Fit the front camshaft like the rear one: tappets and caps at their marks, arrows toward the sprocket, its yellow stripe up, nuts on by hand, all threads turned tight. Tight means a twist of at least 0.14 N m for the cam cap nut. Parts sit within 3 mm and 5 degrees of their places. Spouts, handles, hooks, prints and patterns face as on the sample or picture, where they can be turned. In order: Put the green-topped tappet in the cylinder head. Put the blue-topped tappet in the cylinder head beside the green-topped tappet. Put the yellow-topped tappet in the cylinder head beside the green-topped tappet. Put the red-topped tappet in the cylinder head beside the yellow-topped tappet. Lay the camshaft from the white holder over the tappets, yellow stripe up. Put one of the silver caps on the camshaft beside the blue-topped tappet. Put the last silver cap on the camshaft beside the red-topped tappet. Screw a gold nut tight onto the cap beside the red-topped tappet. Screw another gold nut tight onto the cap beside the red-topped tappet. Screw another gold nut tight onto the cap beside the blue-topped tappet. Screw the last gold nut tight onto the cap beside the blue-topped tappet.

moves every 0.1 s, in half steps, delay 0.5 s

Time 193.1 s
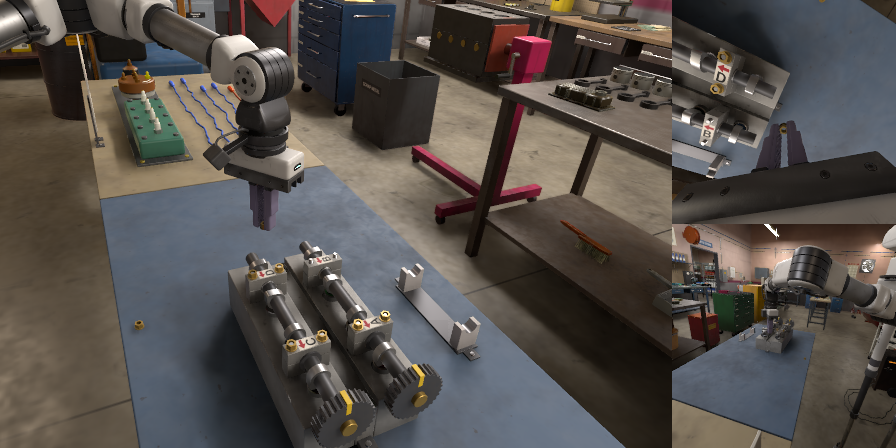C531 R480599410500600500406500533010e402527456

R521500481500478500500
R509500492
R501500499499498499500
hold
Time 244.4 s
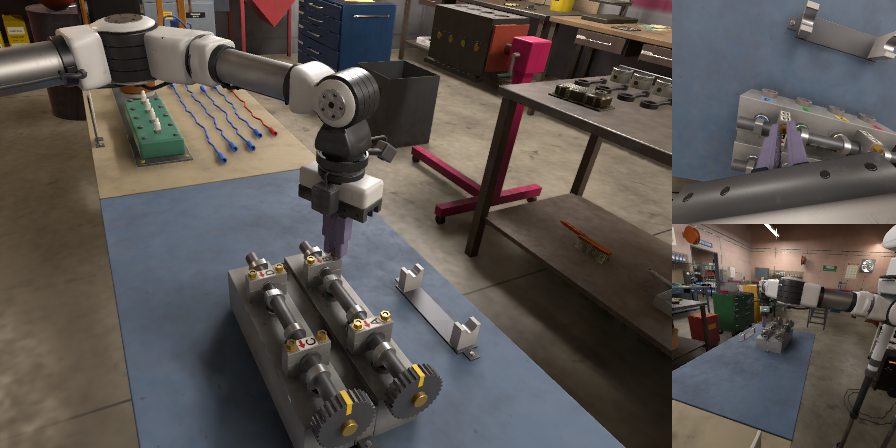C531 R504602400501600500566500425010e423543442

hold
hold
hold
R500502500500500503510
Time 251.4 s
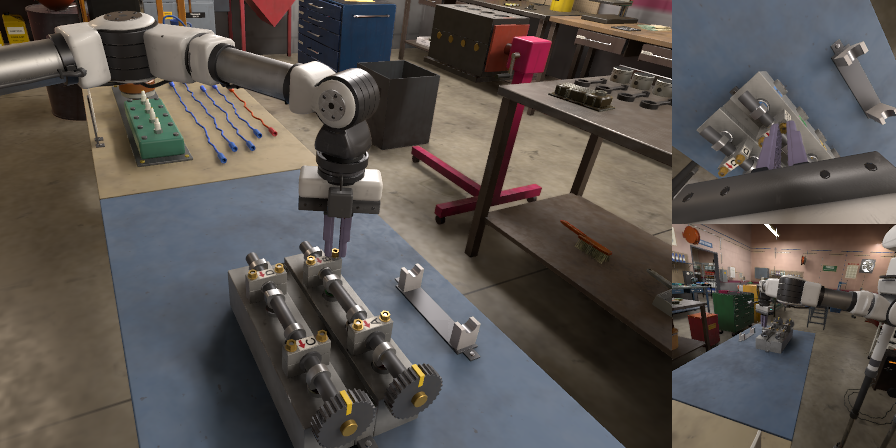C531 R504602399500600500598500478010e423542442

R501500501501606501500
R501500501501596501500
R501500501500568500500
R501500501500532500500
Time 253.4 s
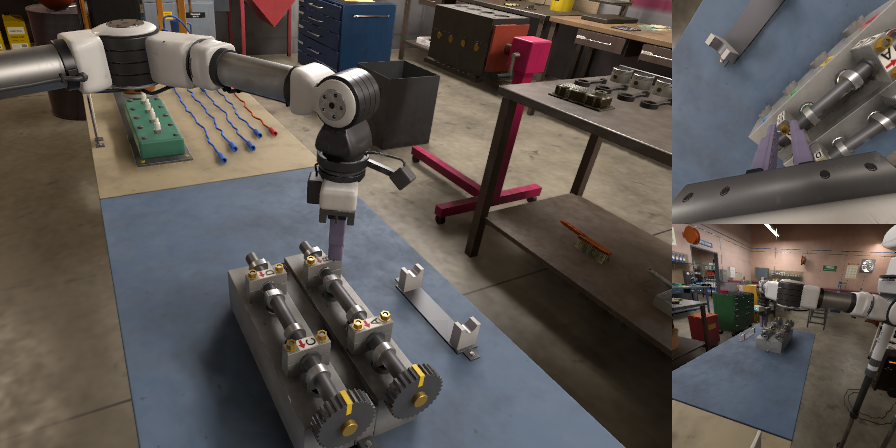C531 R504602400500600500506500400018e423544442

R500500500500390500500
R500500500500390500500e500500500
R500500500500388500500
R500500500500388500500
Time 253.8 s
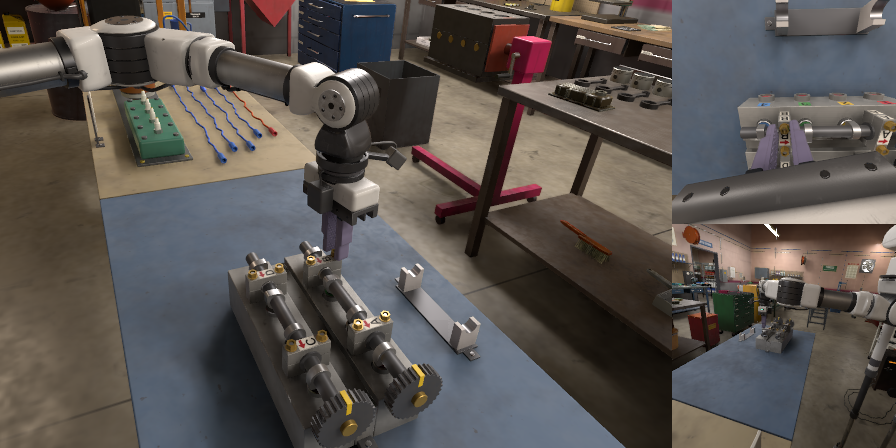C531 R504603400500600500577500436018e423543442

R500500500501388499500
R500500500501388499500
R500500500500388500500
R500500500500390500500
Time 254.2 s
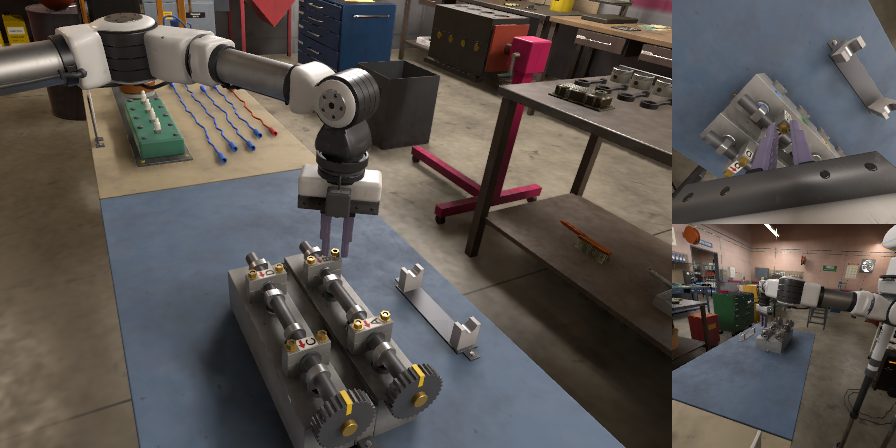C531 R504603400500600500599500514018e423542442

R500500500500390500500
R500498500500388500500
R500500500500388500500
R500500500501388499500e500500500
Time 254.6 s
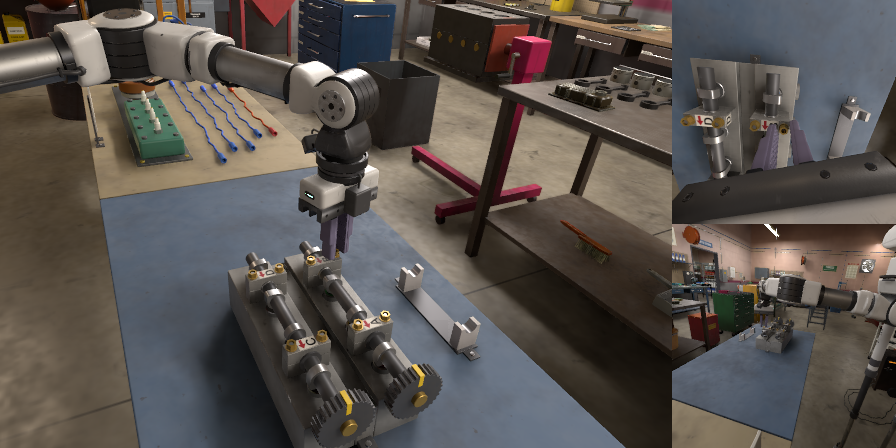C531 R504603400500600500556500583018e423540441

R499500501501388499500
R499500501500388500500
R500500500500390500500
R500500500500390500500
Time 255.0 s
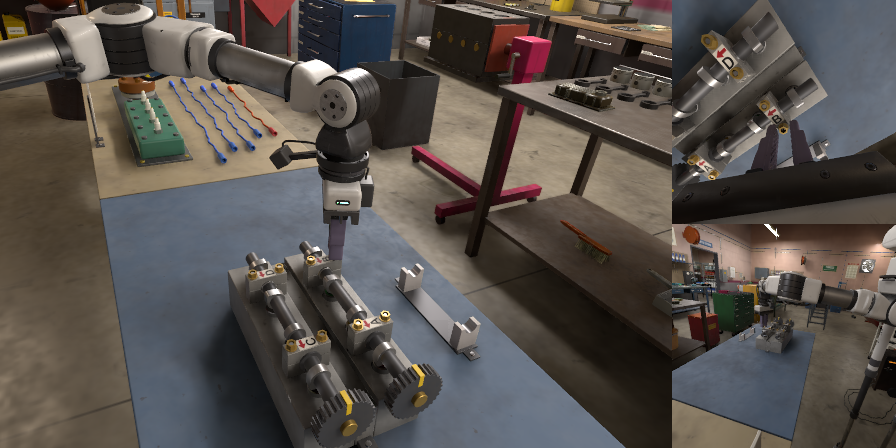C531 R504602400500600500476500597018e423538441

R500500500500390500500
R500500500500398500500
R500500500500416500500
R500500500500450500500
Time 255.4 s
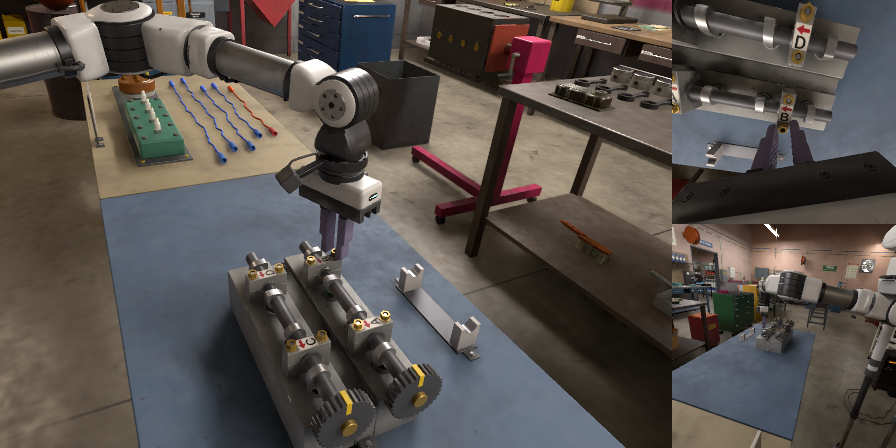C531 R504602400500600500412500547018e423538441

hold
hold
R500500500500500500500
hold
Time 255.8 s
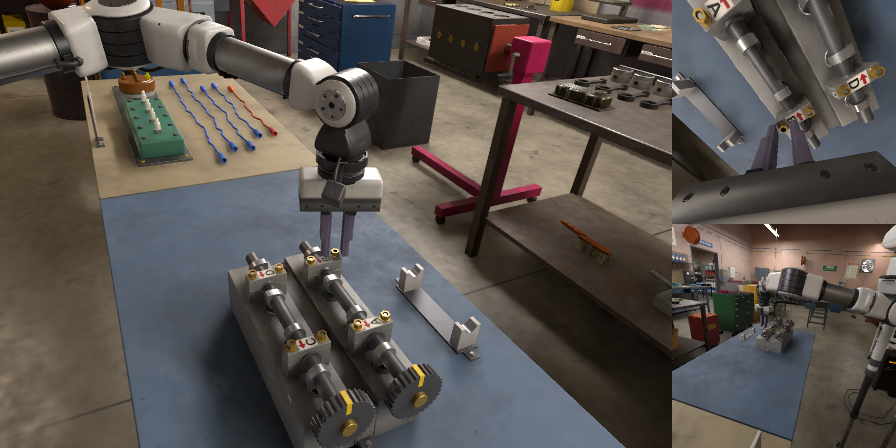C531 R504603400500600499403500476018e423535441

R500500500500500500483
hold
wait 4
R500500500500506500500
R500500500500536500500
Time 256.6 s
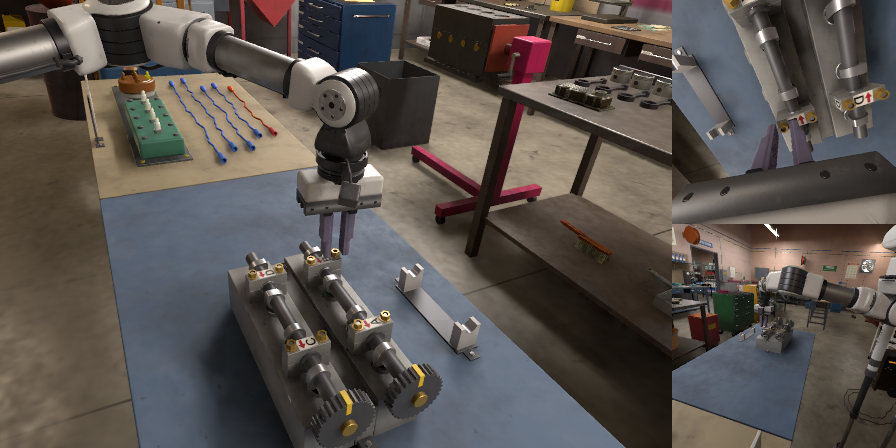C531 R504602400500600499405500468018e423535441

R500500500500570500500
R499500499500592500500
R499500499500604500500
R499500499500610500500
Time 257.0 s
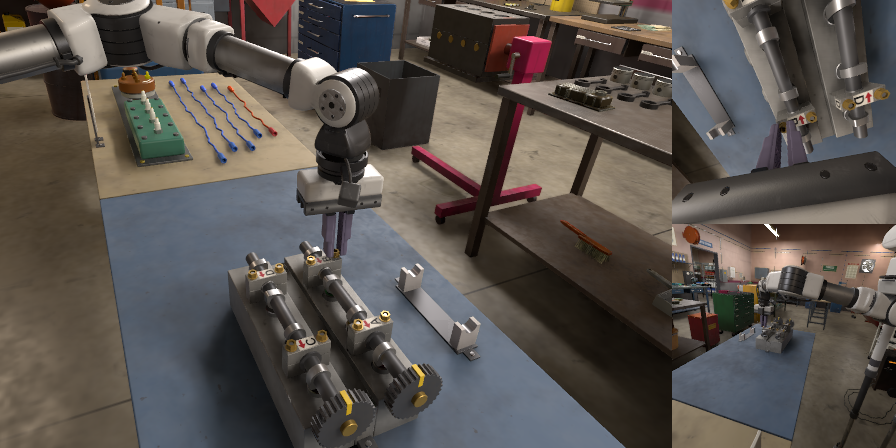C531 R504602400500600499405500468010e423535441

R499500499500612500500
R497500500499612501500
R497500500500612503500
R497500500501612501500
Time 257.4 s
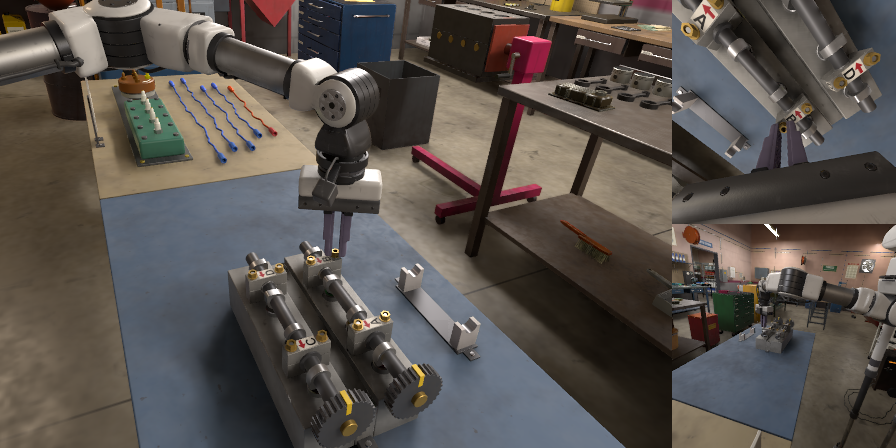C531 R504603400500600500402500522010e423537441

R496500501499612501500
R496500501500612503500
R496500501501612501500
R496500501500610500500
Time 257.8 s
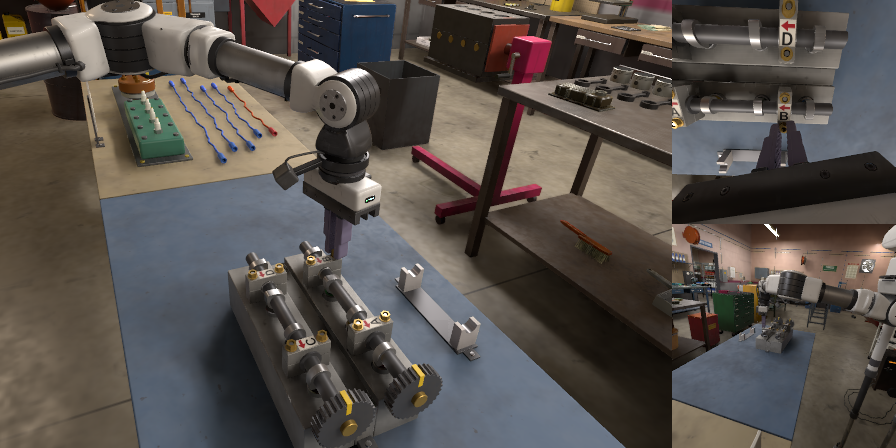C531 R504603400500600500451500587010e423539441

R497500503500610503500
R497500503501612501500
R497500503501612501500
R498500504501612501500
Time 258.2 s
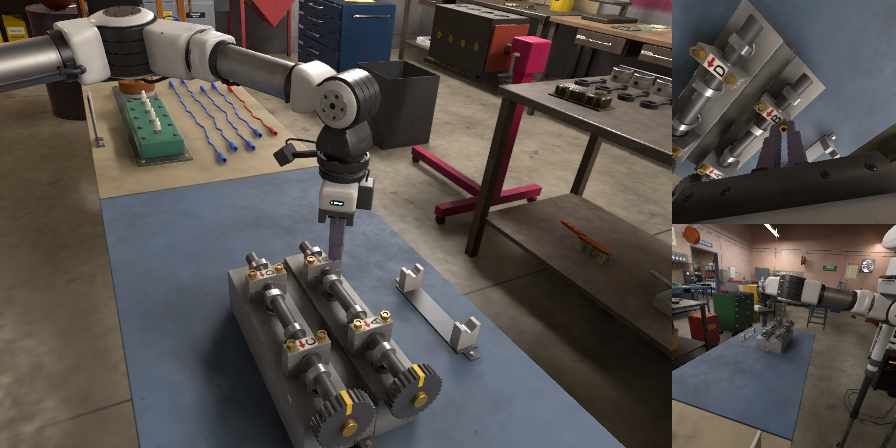C531 R504603399500600500532500595010e423540441

R498500504501610501500
R498500504501610501500
R500500506501612501500
R500500506501612501500
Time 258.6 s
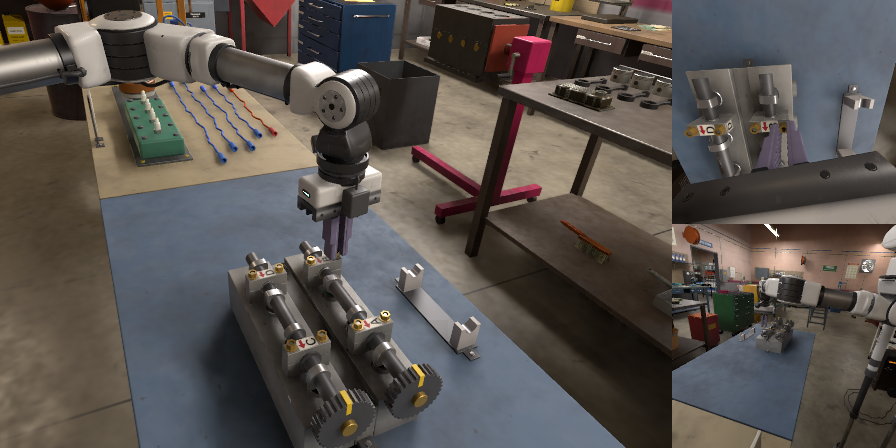C531 R504603399501600500592499539010e423542442

R501500504501610501500
R501500504501610501500
R501500504500610500500
R503500503500600500500
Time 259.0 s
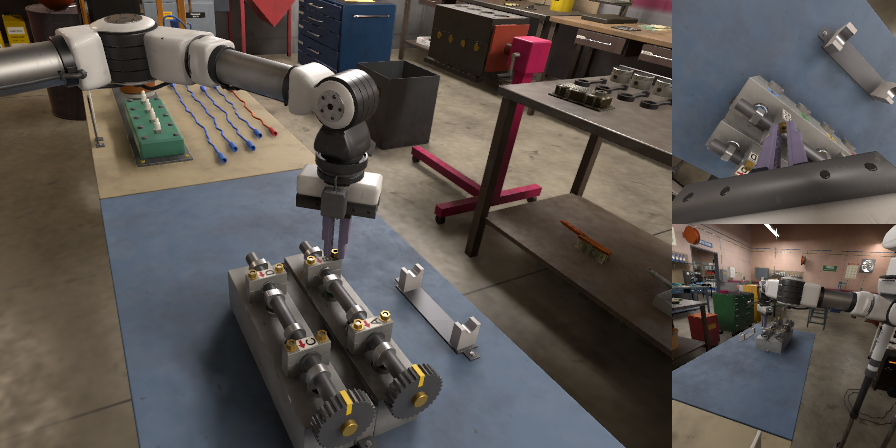C531 R504603399501600500591499458010e423543442

R503500503500584500500
R501500501500550500500
R501500501500518500500
hold
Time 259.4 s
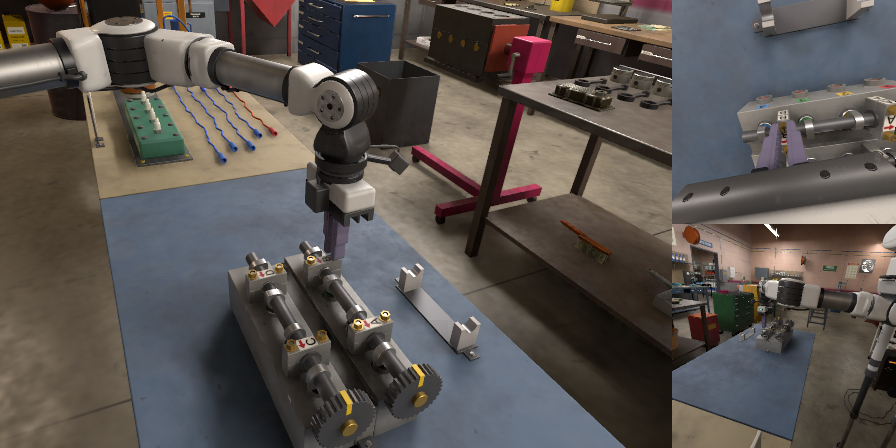C531 R504603399500600500530500405010e423544442

hold
R501500501500500500510
R501500501500500500508
hold
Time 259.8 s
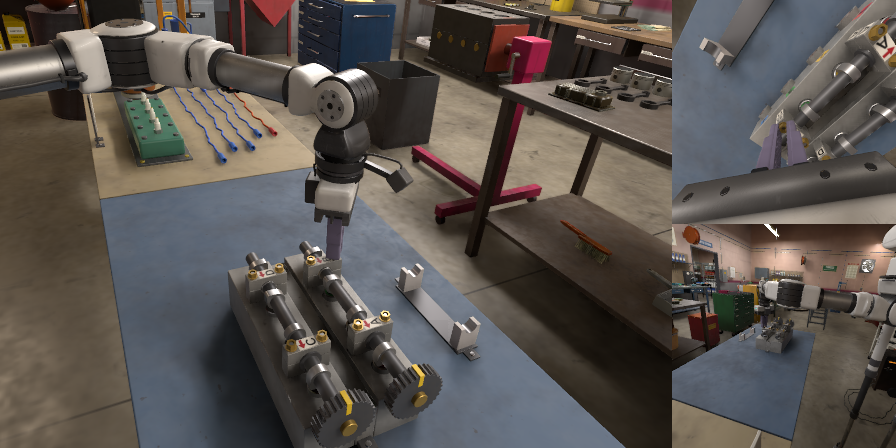C531 R504603400500600500481500402010e423544442

hold
R500500500500492500500
R500500500500464500500
R500500500501430501500
